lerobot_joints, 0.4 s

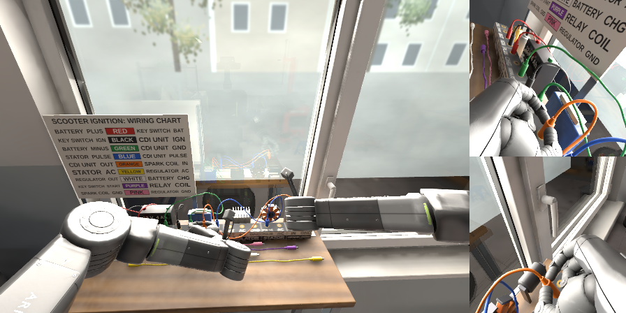R joints 106 38 -117 106 -138 82 -15, 596 -221 114, 62 20 -76, 30 -95 0, 1, tips 18 34 106, 18 57 108, 7 44 65, -10 42 58, -22 41 53. L joints 91 5 -122 84 -148 102 22, 608 85 52, 90 -2 -43, -5 -100 -5, 0, tips 20 -36 106, 18 -58 109, 7 -44 65, -10 -43 58, -22 -40 52. Torso joints 274. Base. Camera 114 -4 546, 90 -3 -43, -3 -100 0
{"right_j1.pos": 106.4, "right_j2.pos": 38.1, "right_j3.pos": -116.5, "right_j4.pos": 105.9, "right_j5.pos": -137.7, "right_j6.pos": 82.2, "right_j7.pos": -15.1, "right_grip.pos": 1, "right_thumb_x.pos": 18.2, "right_thumb_y.pos": 34.5, "right_thumb_z.pos": 105.8, "right_index_x.pos": 18.5, "right_index_y.pos": 57.0, "right_index_z.pos": 107.6, "right_middle_x.pos": 6.6, "right_middle_y.pos": 44.1, "right_middle_z.pos": 65.4, "right_ring_x.pos": -10.3, "right_ring_y.pos": 42.4, "right_ring_z.pos": 57.8, "right_little_x.pos": -22.0, "right_little_y.pos": 41.4, "right_little_z.pos": 52.8, "left_j1.pos": 90.8, "left_j2.pos": 5.1, "left_j3.pos": -121.7, "left_j4.pos": 84.2, "left_j5.pos": -148.5, "left_j6.pos": 101.7, "left_j7.pos": 21.5, "left_grip.pos": 0, "left_thumb_x.pos": 20.1, "left_thumb_y.pos": -36.2, "left_thumb_z.pos": 105.7, "left_index_x.pos": 18.5, "left_index_y.pos": -57.6, "left_index_z.pos": 108.7, "left_middle_x.pos": 6.7, "left_middle_y.pos": -44.4, "left_middle_z.pos": 65.3, "left_ring_x.pos": -9.8, "left_ring_y.pos": -42.5, "left_ring_z.pos": 57.7, "left_little_x.pos": -21.6, "left_little_y.pos": -40.4, "left_little_z.pos": 52.5, "t1.pos": 274.0, "forward.pos": 0.0, "left.pos": 0.0, "turn_left.pos": 0.0}

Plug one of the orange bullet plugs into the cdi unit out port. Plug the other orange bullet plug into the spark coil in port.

{"right_j1.pos": 101.9, "right_j2.pos": 36.4, "right_j3.pos": -117.5, "right_j4.pos": 107.9, "right_j5.pos": -148.8, "right_j6.pos": 89.1, "right_j7.pos": 0.6, "right_grip.pos": 0, "right_thumb_x.pos": 18.7, "right_thumb_y.pos": 37.7, "right_thumb_z.pos": 104.5, "right_index_x.pos": 19.1, "right_index_y.pos": 53.3, "right_index_z.pos": 105.7, "right_middle_x.pos": 6.6, "right_middle_y.pos": 44.2, "right_middle_z.pos": 65.6, "right_ring_x.pos": -10.5, "right_ring_y.pos": 42.5, "right_ring_z.pos": 57.2, "right_little_x.pos": -21.7, "right_little_y.pos": 41.3, "right_little_z.pos": 53.0, "left_j1.pos": 91.8, "left_j2.pos": 6.3, "left_j3.pos": -121.4, "left_j4.pos": 89.4, "left_j5.pos": -147.9, "left_j6.pos": 105.1, "left_j7.pos": 23.2, "left_grip.pos": 9, "left_thumb_x.pos": 16.6, "left_thumb_y.pos": -29.9, "left_thumb_z.pos": 107.5, "left_index_x.pos": 17.2, "left_index_y.pos": -62.7, "left_index_z.pos": 107.7, "left_middle_x.pos": 6.0, "left_middle_y.pos": -43.4, "left_middle_z.pos": 74.0, "left_ring_x.pos": -9.9, "left_ring_y.pos": -40.2, "left_ring_z.pos": 64.3, "left_little_x.pos": -21.5, "left_little_y.pos": -39.3, "left_little_z.pos": 58.8, "t1.pos": 274.0, "forward.pos": 0.0, "left.pos": -0.1, "turn_left.pos": 0.0}
